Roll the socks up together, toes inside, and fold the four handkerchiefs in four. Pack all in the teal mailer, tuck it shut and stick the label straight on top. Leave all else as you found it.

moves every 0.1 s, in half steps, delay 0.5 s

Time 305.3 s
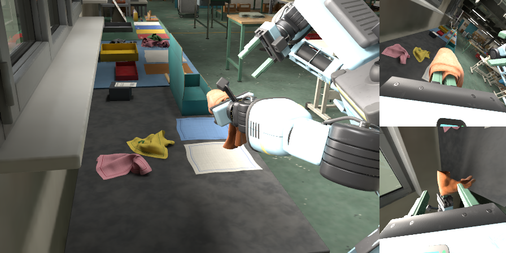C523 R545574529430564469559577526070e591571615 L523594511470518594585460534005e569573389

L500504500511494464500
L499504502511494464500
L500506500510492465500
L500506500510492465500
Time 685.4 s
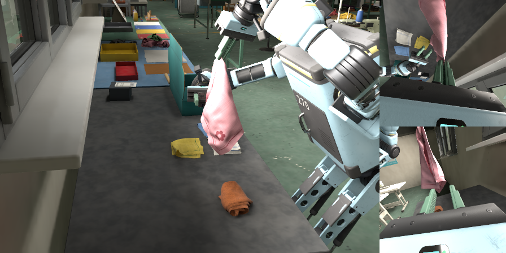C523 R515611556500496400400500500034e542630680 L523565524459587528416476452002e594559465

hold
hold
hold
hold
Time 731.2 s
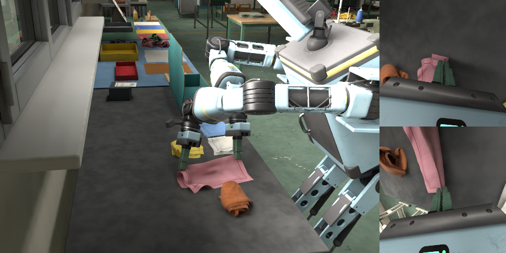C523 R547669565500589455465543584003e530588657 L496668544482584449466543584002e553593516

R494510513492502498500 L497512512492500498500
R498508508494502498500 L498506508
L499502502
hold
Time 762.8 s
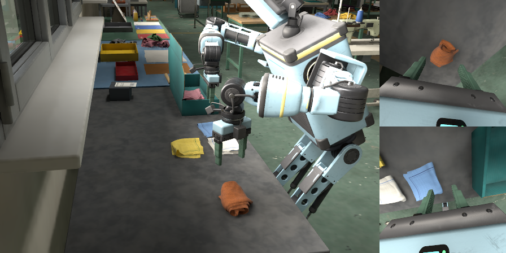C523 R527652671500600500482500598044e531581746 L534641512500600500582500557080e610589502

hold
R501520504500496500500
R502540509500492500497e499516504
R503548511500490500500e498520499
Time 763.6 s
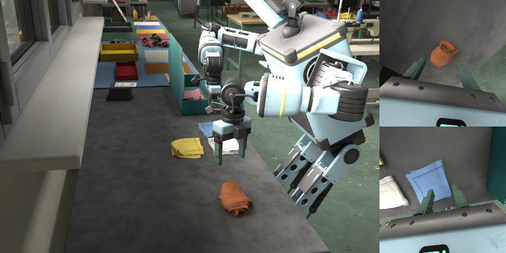C523 R529661664500600500481500598044e527586738 L534641512500600500582500557080e610589502

R500522500
R500514500
hold
hold
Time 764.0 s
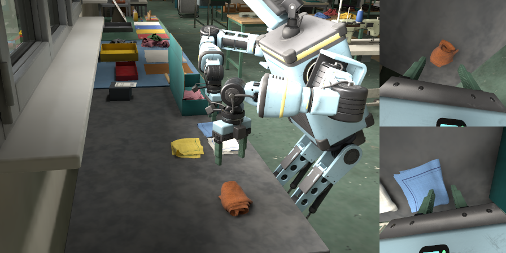C523 R530671666500600500476500597041e526590738 L534641512500600500582500557080e610590502

hold
R500500500
R500502500
R500504500
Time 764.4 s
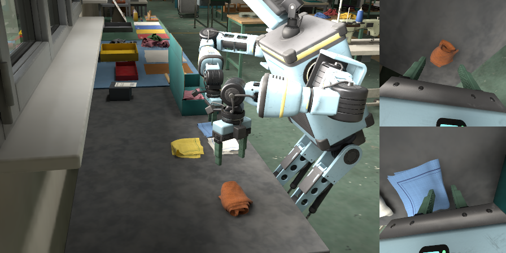C523 R530675666500600500475500597041e526593738 L534641512500600500582500557080e610590502

R500506500
R500506500
R500506500
R500504500
R500504500500500500494
R500504500
R500504500500500500496
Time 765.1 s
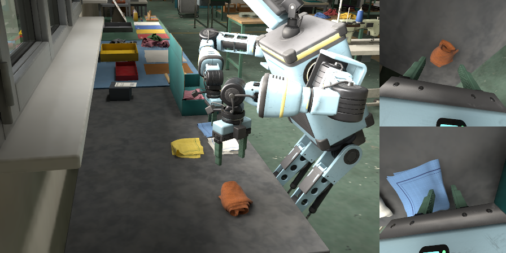C523 R530676666500600500475500597041e526594737 L534641512500600500582500557080e610590502

R500504500
R500506500500500500494
R500506500
R499504502500500500495
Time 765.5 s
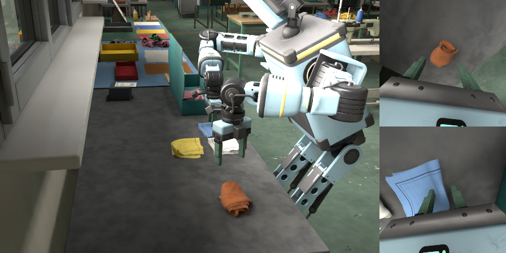C523 R530677666500600500475500597035e526594737 L534641512500600500582500557080e610590502

hold
R499504502500500500493
hold
R500506500500500500495
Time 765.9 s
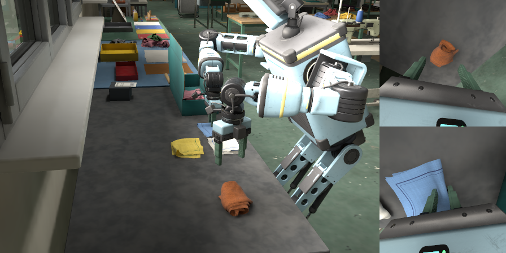C523 R530678666500600500475500597025e526595737 L534641512500600500582500557080e610589502

hold
R500504500502500501496
hold
R502504501500500500495
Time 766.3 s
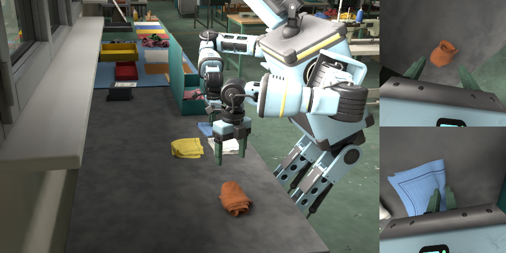C523 R530678666500600499475500597014e526595738 L534641512500600500582500557080e610590502

R501504502500500500495
hold
hold
hold
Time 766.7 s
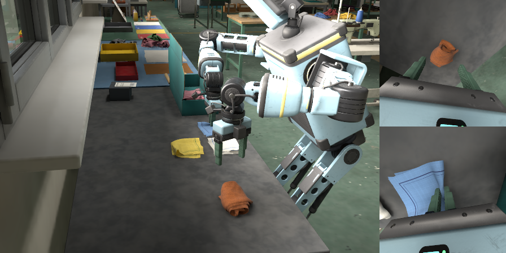C523 R530678666499600500475500597010e526595737 L534641512500600500582500557080e610590502

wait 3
R501482498501500498500
R501464496
R502454494501500498500
R504454495
R501450488501502498500
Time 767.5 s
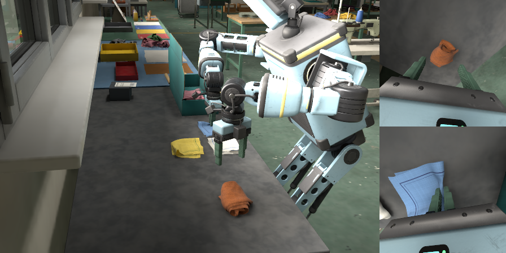C523 R530678666499600500475500597008e526595737 L534641512500600500582500557080e610590502

R501450482
R500448479500502500500e498466485
R502448480500504500500e499462481
R502448478e497470480
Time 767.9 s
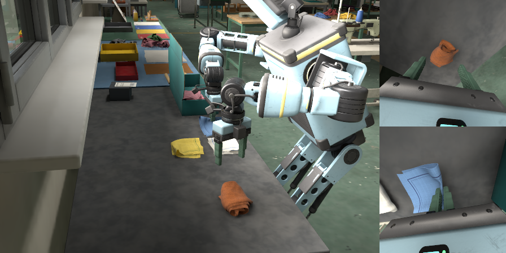C523 R530670665500600500475500597007e526592738 L534641512500600500582500557080e610590502

R500450479500502500500e500474485
R500450479500502500500
R499448483
R496448501500502500500
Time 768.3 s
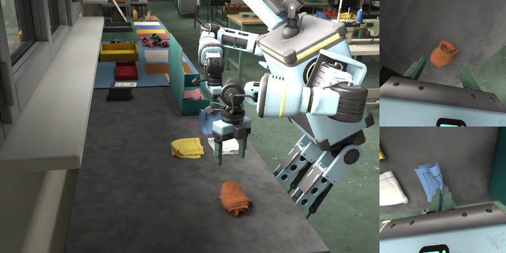C523 R530659662501600500477500597007e526586736 L534641512500600500582500557080e610590502

R491446522500504500500
R488446534500504500500
R488446534
R487446532500504500500e522476531
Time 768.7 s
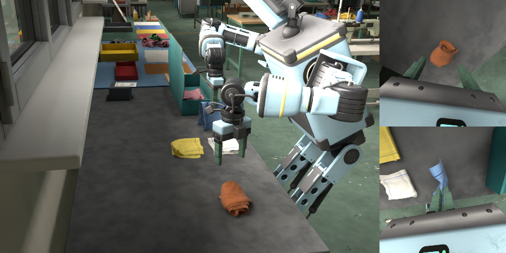C523 R530646657501600500478500598007e526578732 L534641512500600500582500557080e610589502

R487450530e521478527
R492470519e512490516
R498490508e503498503
Re501498498
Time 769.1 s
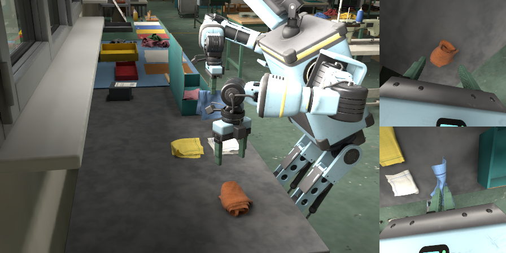C523 R528636662500600500480500598007e529574737 L534641512500600500582500557080e610589502

hold
hold
hold
hold
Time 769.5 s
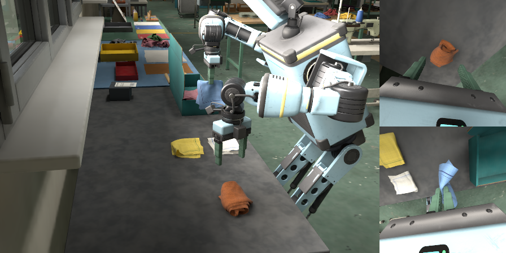C523 R526628667500600500482500598007e533571743 L534641512500600500582500557080e610590502

hold
hold
hold
hold
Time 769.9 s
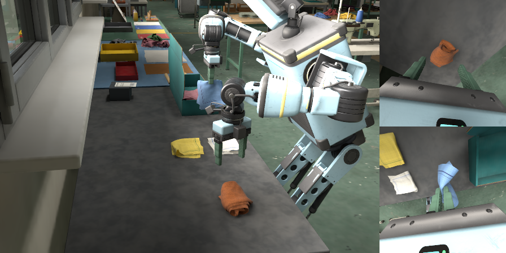C523 R526628667500600500482500598007e533570743 L534641512500600500582500557080e610590502

hold
hold
hold
R491500531494500498500
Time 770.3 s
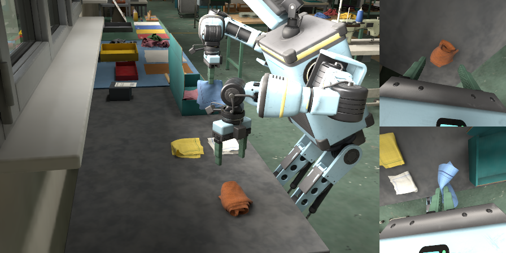C523 R526628667500600500482500598007e533570743 L534641512500600500582500557080e610590502

R484498562488500497500
R482498576484500497500
R482498576484500497500
R481498574484500497500
R481496572487500496500e560524567
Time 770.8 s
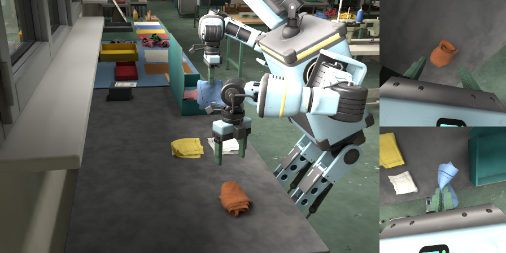C523 R526628667500600500482500598007e533570743 L534641512500600500582500557080e610590502

R483496574487500496500
R483498572484502497500
R485504566486502498500
R486512561488500497500
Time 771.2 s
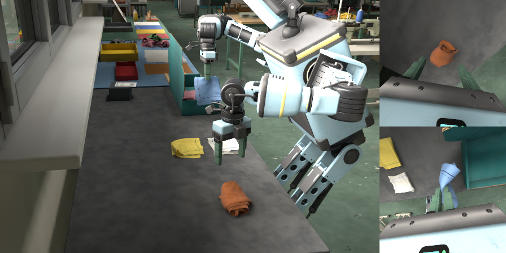C523 R522627683503599488482513598007e546580765 L534641512500600500582500557080e610590502

R490514557488500497500
R488514557486500498500
R488514557486500498500
R490516557488500499500
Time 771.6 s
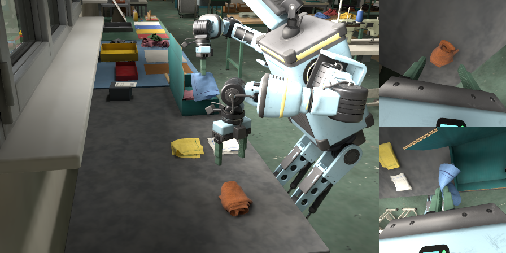C523 R519627697505597477483523596007e556584774 L534641512500600500582500557080e610590502

R490516557488500499500
R489516553488500497500
R494526534492500498500
R497538516496500499500
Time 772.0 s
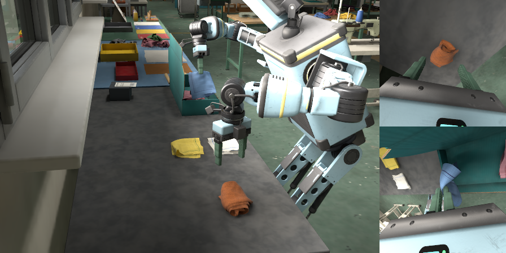C523 R516629710507594467483534593007e566590781 L534641512500600500582500557080e610590502

R498542506498500499500
R499542504498500499500
R500542506498500499500
R500540506498500499500
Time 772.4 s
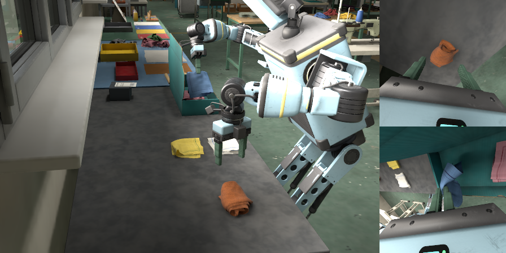C523 R514633723508590457484544589007e574594785 L534641512500600500582500557080e610590502

R498534506
R498530508
R500528508
R499526510
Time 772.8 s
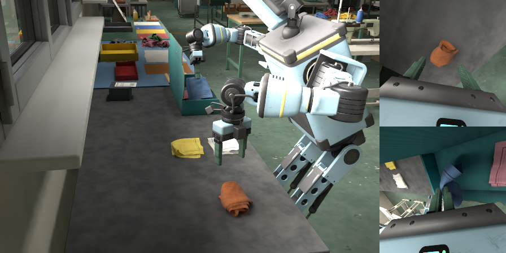C523 R513641724509589455484545588007e575596786 L534641512500600500582500557080e610590502

R497520516498500499500
R495516524
R496516528498500501500
R496514528
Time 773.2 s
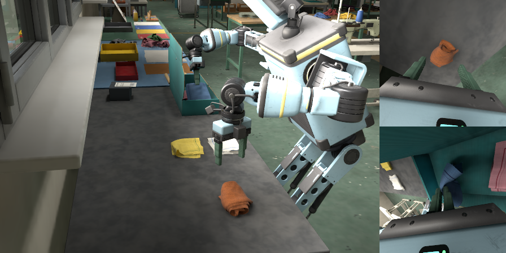C523 R513649726509589455484546587007e576597786 L534641512500600500582500557080e610590502

R495514532496500499500
R494514534494500498500
R494514536
R494514536496500499500
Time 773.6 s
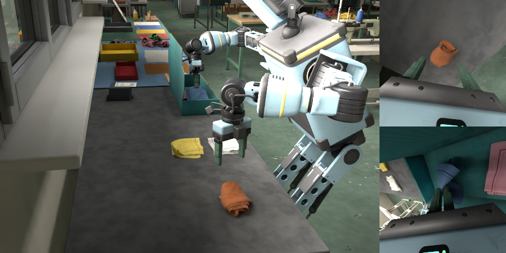C523 R513654729509588454485547587007e576597786 L534641512500600500582500557080e610590502

R494516536494500498500
R493518538494500498500
R493518538494500498500
R494518536496500499500
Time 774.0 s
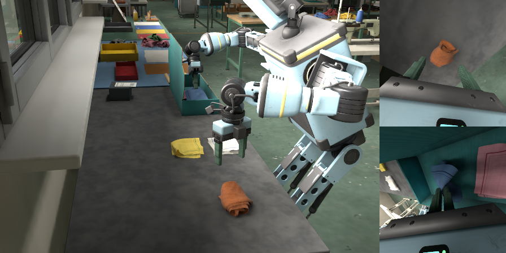C523 R511657737510586450485550585007e578598787 L534641512500600500582500557080e610590502

R495516532496500499500
R495516530494500498500
R495518530494500498500
R495518530496500501500e488498499
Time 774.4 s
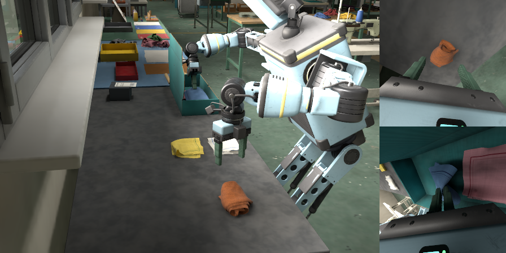C523 R510660745510584447485554583007e577599786 L534641512500600500582500557080e610590502

R495518526496500501500e488496497
R495518524
R498522522498500499500
R497520518498500499500
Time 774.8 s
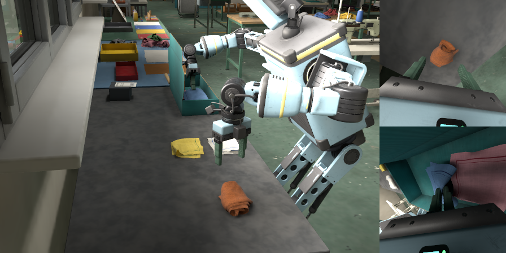C523 R509664751511582444486557581007e576599786 L534641512500600500582500557080e610590502

R499514510
R499504504
hold
hold
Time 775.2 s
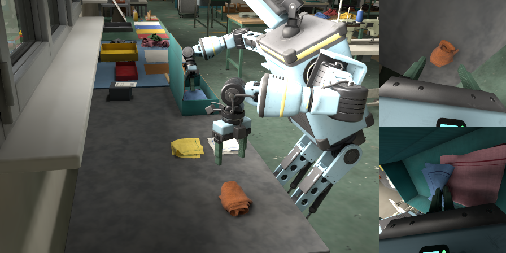C523 R508668757511580441486560579007e574599785 L534641512500600500582500557080e610589502

R499498502500500500507
R499496504500500500520
R498496506
R498496506500500500514
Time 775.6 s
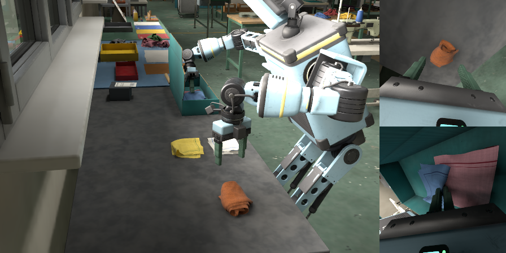C523 R507670759511579440486561578007e572600784 L534641512500600500582500557080e610589502

R499496504502500501500
R499492504504500501500
R501476504510500501500
R501458504516500503500
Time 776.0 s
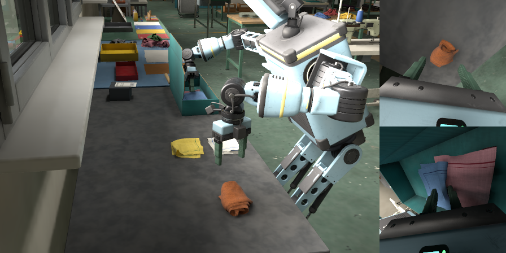C523 R507670760511579440486561578027e572600784 L534641512500600500582500557080e610589502

R499450504520500504500
R498450506520500504500
R498450506518500503500
R498450499518500503500
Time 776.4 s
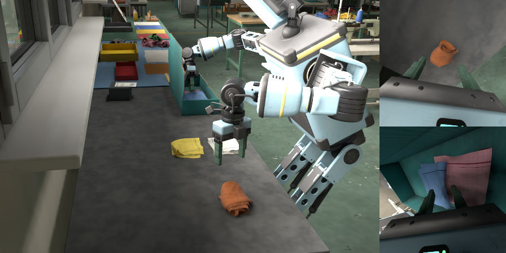C523 R507668761511581442486559580040e572600784 L534641512500600500582500557080e610589502

R504452480522500504500
R510454459524500505500
R513454450524500503500
R513454448524500503500
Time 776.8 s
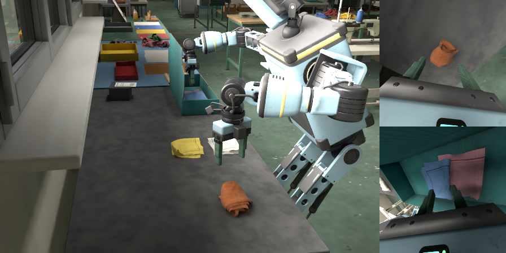C523 R507656762509589456484545588040e578597786 L534641512500600500582500557080e610589502

R511452447524500505500
R510456451520500504500
R507472469512500501500
hold
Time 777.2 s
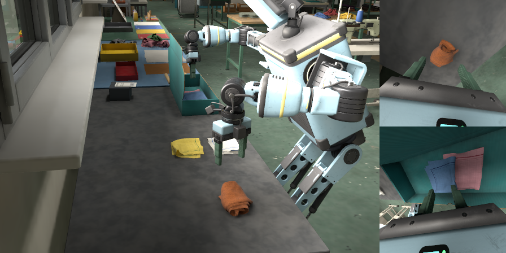C523 R509646755506596472483529594040e580596787 L534641512500600500582500557080e610589502

hold
hold
hold
hold
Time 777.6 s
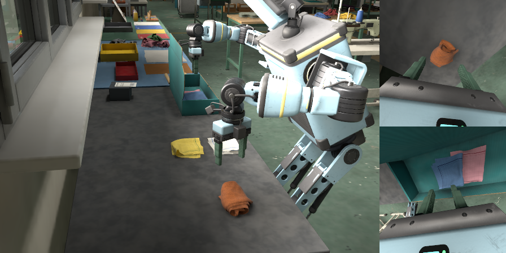C523 R511638746503599487483514598040e577595786 L534641512500600500582500557080e610589502

R501500498
hold
hold
hold
R505502470502500501500
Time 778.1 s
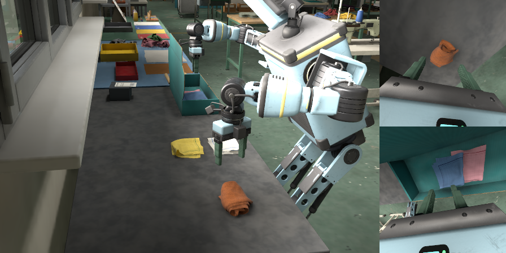C523 R511638745503599487483514598040e577595786 L534641512500600500582500557080e610589502

R512502439504500501503
R515502427
R514502429504500501500
R514502429
R514502429502500501500
R515502427504500501500
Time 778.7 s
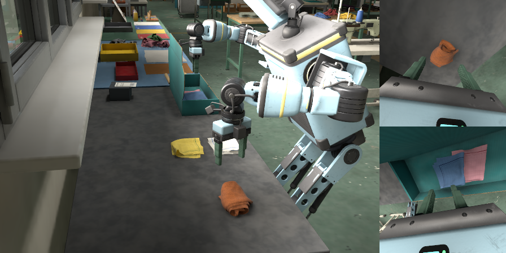C523 R512638741503599487483513598042e575594785 L534641512500600500582500557080e610589502

R513502427504500501504
R514500429502500499500
R514502429502498499500
R515502427504498501500
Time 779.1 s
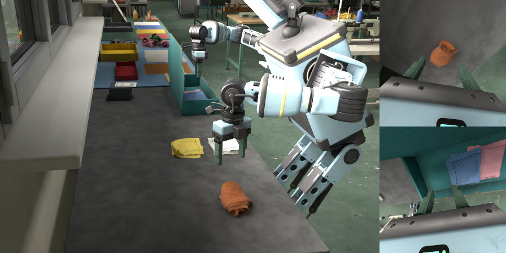C523 R514638728502599490483510598043e570593783 L534641512500600500582500557080e610589502

R515502427504500501503
R514502429
R514502429502500501500
R514506429
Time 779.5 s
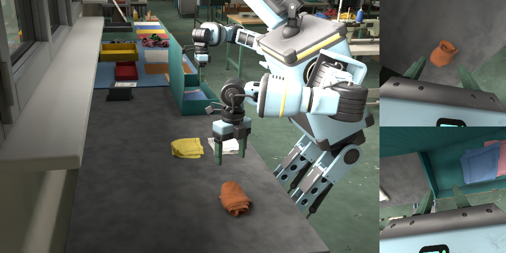C523 R518639712502600493483507598047e560592778 L534641512500600500582500557080e610589502

R514510431
R514514431500500500500
R515514434
R515514434502500501500
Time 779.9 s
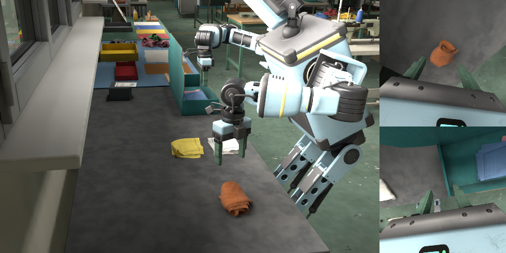C523 R521639695501600497482504598050e545590766 L534641512500600500582500557080e610589502

R514512431
R514514431e472430433
R515514434e476428431
R513510435e475472430
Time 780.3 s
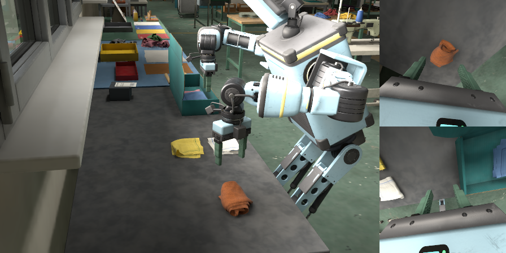C523 R524641680501600498482502598050e535591755 L534641512500600500582500557080e610589502

R516516432501500498500e473502430
R513512433
R513512433
R516512432499500502500
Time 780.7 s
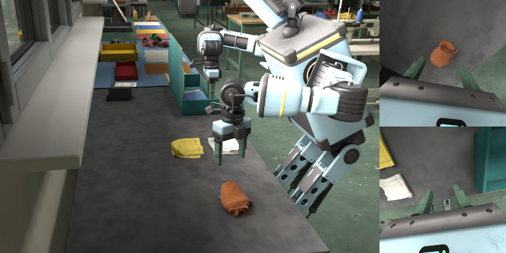C523 R527644667501600499482501598050e529585743 L534641512500600500582500557080e610589502

R515514434
R513522441502500501500
R511532447e494510442
R510538451
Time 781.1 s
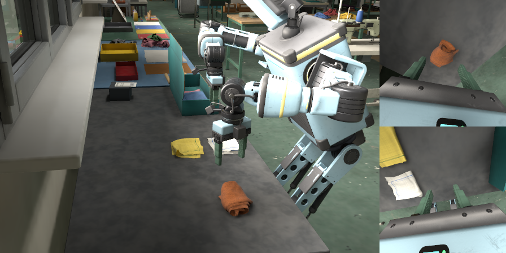C523 R530647652501600500483500598050e524582728 L534641512500600500582500557080e610590502

R510536451
R512538451498498499500
R511534455
R508522473
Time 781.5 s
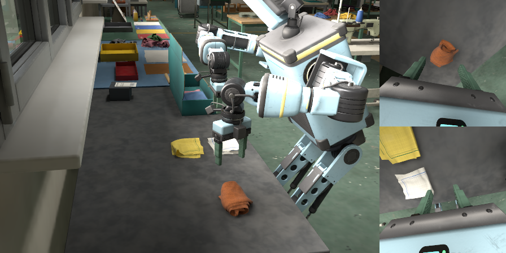C523 R533652637501600501483499598050e521585709 L534641512500600500582500557080e610589502

hold
hold
hold
hold
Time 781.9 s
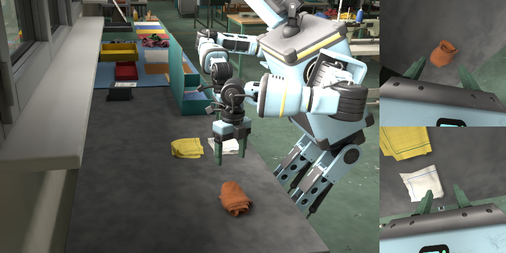C523 R535660626501600501482499598050e521590698 L534641512500600500582500557080e610589502

hold
hold
R499498502
hold
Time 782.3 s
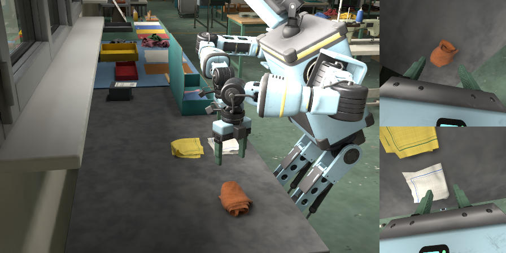C523 R536661624501600500482500598050e521590697 L534641512500600500582500557080e610589502

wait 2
R504518501
R506536500500496500497
R508544500
R506542502500496500500e500518494
